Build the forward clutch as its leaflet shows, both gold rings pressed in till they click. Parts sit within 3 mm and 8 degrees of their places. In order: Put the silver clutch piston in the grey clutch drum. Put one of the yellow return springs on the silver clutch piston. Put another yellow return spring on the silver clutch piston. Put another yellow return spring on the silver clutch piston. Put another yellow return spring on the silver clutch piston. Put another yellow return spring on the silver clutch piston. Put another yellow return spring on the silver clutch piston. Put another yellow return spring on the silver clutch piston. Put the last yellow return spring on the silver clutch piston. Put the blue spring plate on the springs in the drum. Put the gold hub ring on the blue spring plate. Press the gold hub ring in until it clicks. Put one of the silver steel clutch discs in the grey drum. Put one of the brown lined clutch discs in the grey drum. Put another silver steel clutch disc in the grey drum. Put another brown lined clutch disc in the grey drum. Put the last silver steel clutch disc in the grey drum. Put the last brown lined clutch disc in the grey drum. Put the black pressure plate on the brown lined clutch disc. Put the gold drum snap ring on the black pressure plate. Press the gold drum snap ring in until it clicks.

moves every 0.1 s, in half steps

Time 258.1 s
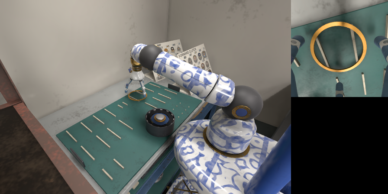C533 R487626464500600500600500509140t500422647i567539646m432539647e505545387

R496530500
R498536500
R498530500
R500522500
R500512500
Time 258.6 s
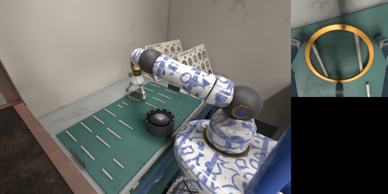C533 R487634464500600500600500509140t500422647i567539646m432539647e505549388

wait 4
Rt500504500i497498500m502499500
Rt500506500i495497500m504498500
Ri495497500m504498500
Rt500503500i496497500m504498500
Rt500502500i495497500m503498500
Rt500498500i499499500m499500500
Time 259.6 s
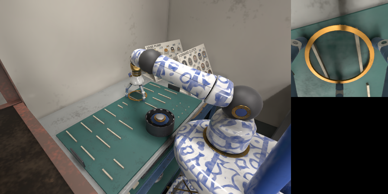C533 R487634464500600500600500509129t500427647i562536646m437536647e505549388

Rt500502501i495497501m504497501
Rt500506502i490494502m510495502
R500498500t500509502i487492503m514493503
R500488500t500509502
R502476498m512493502
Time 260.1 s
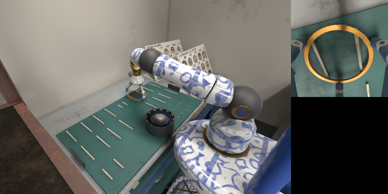C533 R486632464500600500600500509126t500427647i560534647m438535647e505548388

R505466490
R508460481m511493502e495472471
R516464465e490466459
R521476450500500500500e487462448
R529480435
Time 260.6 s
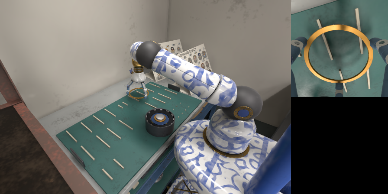C533 R491624455499600501600501509126t500427647i560534647m438535647e503540379

R535478419
R540476410
R542476408
R540476406e511448417
R540474406e515452417
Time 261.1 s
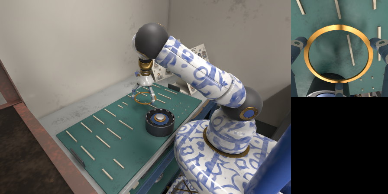C533 R501618430499600501600501509126t500427647i560534647m438535647e504524357

R540478406
R542482408500502498500
R542486406
R540492406498500498500e538466424
R540496410e538472428
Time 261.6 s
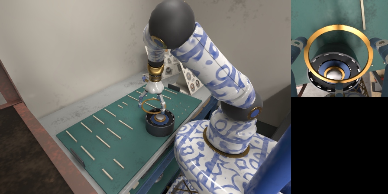C533 R512614404499600501600501508126t500427647i560534647m438535647e514511336

R537498418
R529500435
R519504454
R511510473
R505514487
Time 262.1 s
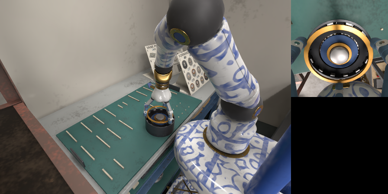C533 R518616391499600501600501508126t500427647i560534647m438535647e521506324

R502510496
hold
hold
R502504500t500507501i491496501m508495502
R502508500t500502501i497499501m503498501
Rt500499500i501500500m499500500
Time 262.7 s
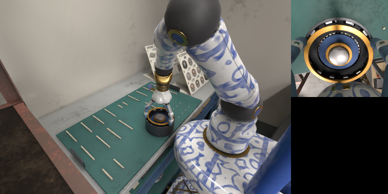C533 R519618390500600500600500508127t500427647i560534647m437535647e521507325

Rt500498500i501500500m499501500
Rt500498500i502501500m499501500
Rt500498500i502501500m498501500
R500496500i504502500
R498492500i503502500m499501500
